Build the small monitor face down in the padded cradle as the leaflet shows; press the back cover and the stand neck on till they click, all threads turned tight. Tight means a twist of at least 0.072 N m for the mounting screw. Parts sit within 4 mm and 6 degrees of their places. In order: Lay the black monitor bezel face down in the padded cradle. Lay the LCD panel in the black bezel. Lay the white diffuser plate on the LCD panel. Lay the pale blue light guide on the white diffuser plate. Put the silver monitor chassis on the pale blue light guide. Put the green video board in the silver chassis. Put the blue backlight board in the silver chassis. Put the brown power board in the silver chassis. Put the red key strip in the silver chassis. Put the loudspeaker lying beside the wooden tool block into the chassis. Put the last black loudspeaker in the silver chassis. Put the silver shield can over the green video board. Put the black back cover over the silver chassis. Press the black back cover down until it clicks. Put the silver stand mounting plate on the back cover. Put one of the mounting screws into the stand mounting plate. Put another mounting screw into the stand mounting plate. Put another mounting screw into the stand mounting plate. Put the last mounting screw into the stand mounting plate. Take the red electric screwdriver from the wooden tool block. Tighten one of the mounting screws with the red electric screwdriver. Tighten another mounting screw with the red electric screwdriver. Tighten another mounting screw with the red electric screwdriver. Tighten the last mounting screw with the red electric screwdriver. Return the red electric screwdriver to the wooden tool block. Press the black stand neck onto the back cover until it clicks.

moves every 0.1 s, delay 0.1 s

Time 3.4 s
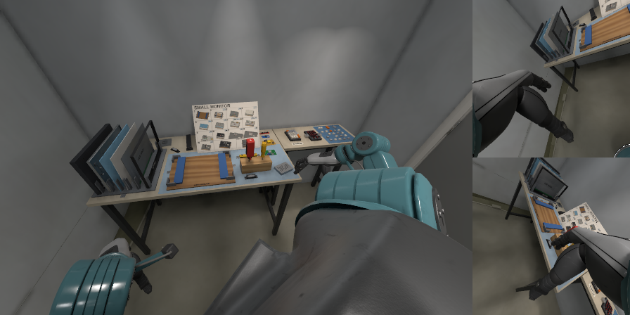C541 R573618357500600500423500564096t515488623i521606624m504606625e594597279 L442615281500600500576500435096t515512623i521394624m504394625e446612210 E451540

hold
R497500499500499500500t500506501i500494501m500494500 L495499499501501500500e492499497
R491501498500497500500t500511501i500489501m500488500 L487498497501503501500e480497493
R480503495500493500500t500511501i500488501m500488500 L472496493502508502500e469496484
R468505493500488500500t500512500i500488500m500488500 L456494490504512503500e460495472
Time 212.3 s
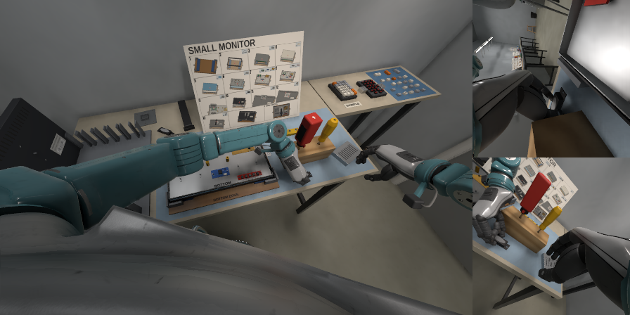C559 R599611307497599517484483597033t515523625i521572625m504571625e634556210 L563641316559579518471500596012t515472624i515434625m506457574e470583302 E516558

Lt500496500i501505500
Lt500501500i500501500
Lt500495499i501506498m500500499
Lt501489497i502512496m500500497
Lt501484495i502515495
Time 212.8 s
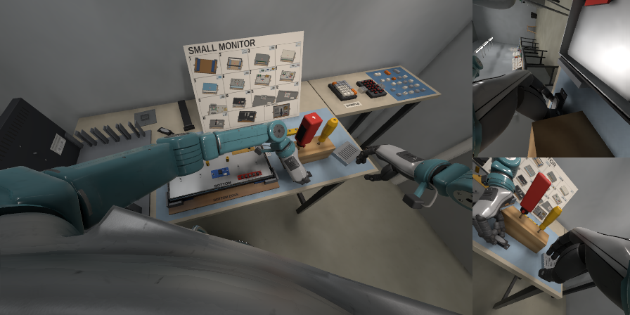C559 R599611307497599517484483597033t515523625i521572625m504571625e634556210 L563641315559579517471500596010t515471624i516437626m506457574e470583302 E516558

Lm500500497
Lt501484495i502514495m500500497
Lt501485496m500500497
Lm500500497
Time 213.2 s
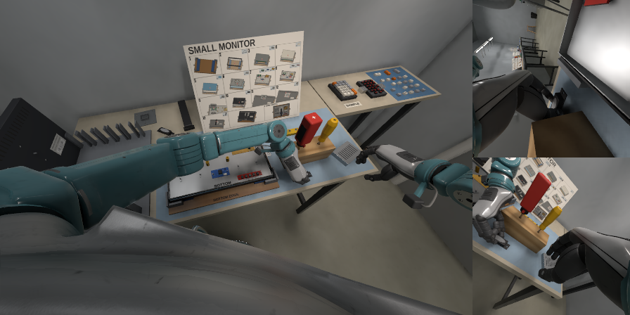C559 R599611307497599517484483597033t515523625i521572625m504571625e634556210 L563641315559579517471500596007t515470624i515438625m506456571e470583302 E516558

Lm500500497
L500499500
L501491496m500500497
L502482491
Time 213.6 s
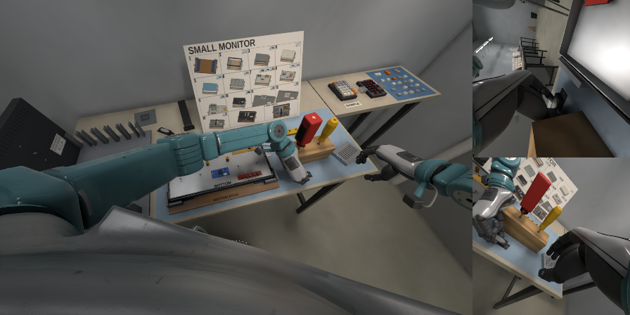C559 R599611307497599517484483597033t515523625i521572625m504571625e634556210 L563641315559579517471500596008t515470624i516438625m506456567e470583302 E516558

L503477483t502485495m500500497
L501475479
L491464486500501500500
L479455499m500499499
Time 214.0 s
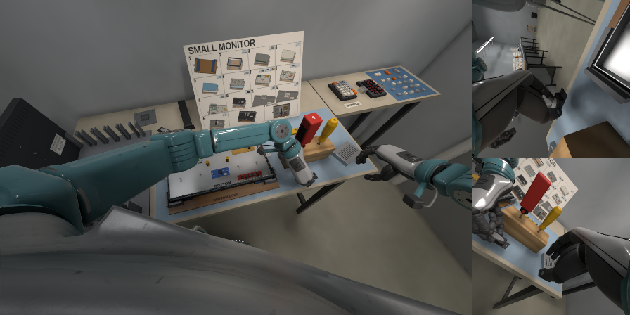C559 R599611307497599517484483597033t515523625i521572625m504571625e634556210 L564632309559579518471500596007t515470624i516438625m506456564e465582304 E516558

L463462511
L450477516499501500500e452492513
L440490519e445495507
L435497521499502500500e443497501
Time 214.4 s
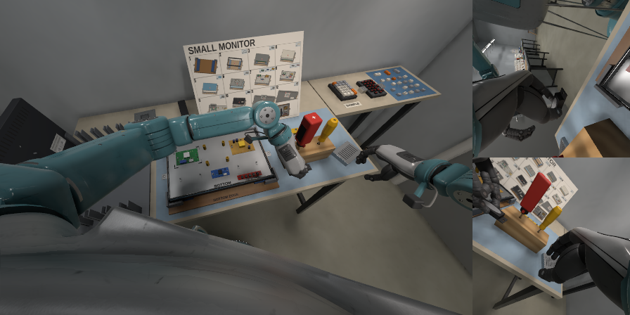C559 R599611307497599517484483597033t515523625i521572625m504571625e634556210 L550617312559579518472499596008t516470624i516438625m506455563e450578310 E516558

L434501522e445497496
L436504521500502499500e449496492
L445517518e460500488
L458529513e474505488
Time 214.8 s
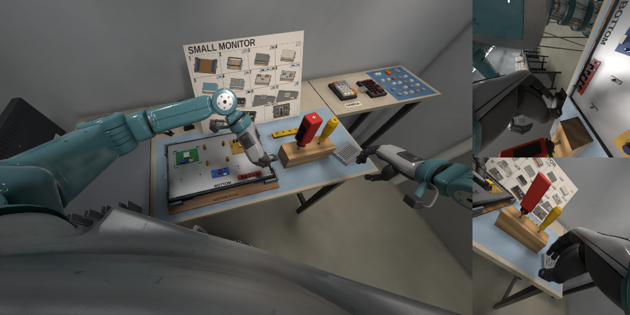C559 R599611307497599517484483597033t515523625i521572625m504571625e634556210 L523616320560579516474500597008t516470624i516438625m506455563e427576309 E516558

L477528508
L491519503
L499509500
hold
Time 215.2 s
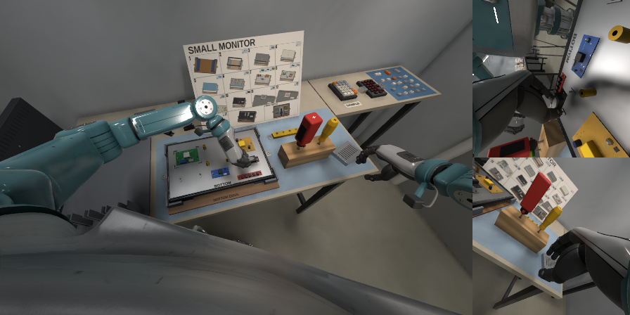C559 R599611307497599517484483597033t515523625i521572625m504571625e634556210 L512627323560578516475500597008t516470624i516438625m506455563e420579305 E516558

hold
L500500501
hold
L500502501500499501500
L500505501500498501500
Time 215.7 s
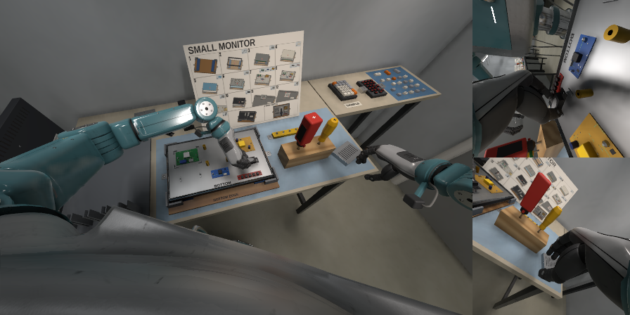C559 R599611307497599517484483597033t515523625i521572625m504571625e634556210 L512627323560579516474500597008t516470624i516438625m506455563e420579305 E516558

L500507500
L500507500501499500500
L500506500
L500504500
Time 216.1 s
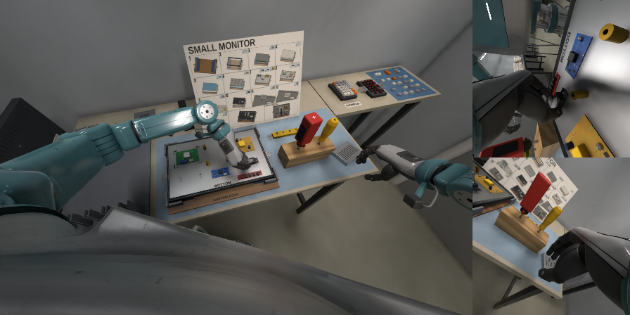C559 R599611307497599517484483597033t515523625i521572625m504571625e634556210 L512630324559579518473499596008t516469624i516438625m506455563e420580304 E516558

hold
L500503500
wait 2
L500499500
L500496500499500501500
L501497501498501506500
